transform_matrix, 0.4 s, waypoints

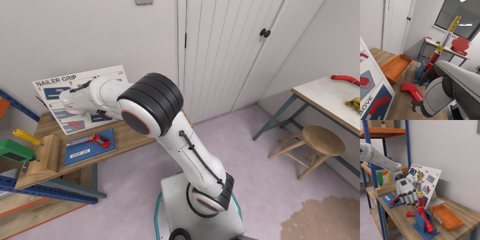R 525 233 66, 22 -17 -96, -13 -98 14, 31, tips 21 30 177, 22 103 178, 9 61 105, -15 57 94, -30 55 85. Base. Camera 13 136 615, 59 -18 -78, -29 -96 0
matrix: 0.966 -0.129 0.222 0.525 -0.092 -0.982 -0.167 0.233 0.240 0.141 -0.960 0.066; gripper: 0.031; thumb: 0.021 0.030 0.177; index: 0.022 0.103 0.178; middle: 0.009 0.061 0.105; ring: -0.015 0.057 0.094; little: -0.030 0.055 0.085
base: 0.000 0.000 0.000

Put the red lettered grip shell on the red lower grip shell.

matrix: 0.785 -0.558 0.268 0.533 -0.520 -0.830 -0.202 0.203 0.335 0.019 -0.942 0.061; index: 0.021 0.103 0.178; middle: 0.009 0.062 0.105
